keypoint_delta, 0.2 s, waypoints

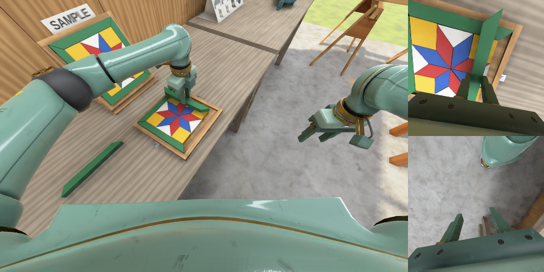R 357 395 210, 1 100 -1, -100 1 0, 60. L -76 415 405, -1 100 -1, 53 1 84, 24. Base. Camera 483, 0 88 48, 100 0 0

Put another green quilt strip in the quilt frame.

R501500500498501499498501500 L524505518489499483515501525 B500500500
